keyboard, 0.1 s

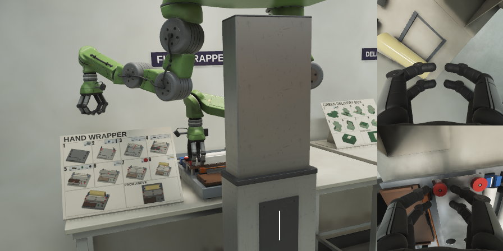R 18 352 1275, -1 100 0, -19 -1 98, 39, tips 18 -28 147, 18 28 146, -18 27 147, -18 -27 146. L -425 151 1367, 0 100 0, -60 0 -80, 14, tips 18 15 131, 18 -15 131, -18 -15 130, -18 15 131. Base. Camera 462, -1 15 99, 100 4 0

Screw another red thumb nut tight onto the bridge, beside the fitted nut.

R> x11 thumb 0 5 0 index 0 -5 0 middle 0 -6 0 ring 0 6 0
